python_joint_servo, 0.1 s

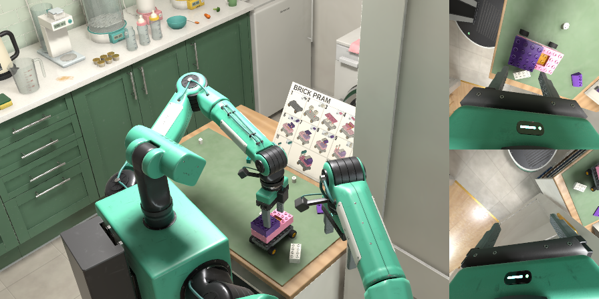R joints 134 65 -92 125 -52 108 -96, 363 -292 353, 0 0 -100, 30 96 0, 110. L joints 111 29 -104 122 104 -77 20, 437 67 145, 0 -1 -100, 93 37 0, 67. Torso joints 644. Base. Camera -309 -966 1314, 41 70 -58, 83 -55 -8
right.servo_j([2.330, 1.133, -1.608, 2.189, -0.911, 1.893, -1.681])
right.gripper.move(0.110)
left.servo_j([1.944, 0.514, -1.823, 2.126, 1.816, -1.344, 0.354])
left.gripper.move(0.067)
torso.move(0.644)
base.move(0.000, 0.000, 0.000)

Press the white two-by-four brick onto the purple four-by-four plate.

right.servo_j([2.331, 1.132, -1.607, 2.187, -0.910, 1.893, -1.681])
left.servo_j([1.929, 0.402, -1.866, 2.035, 1.800, -1.289, 0.605])
left.gripper.move(0.082)
torso.move(0.643)
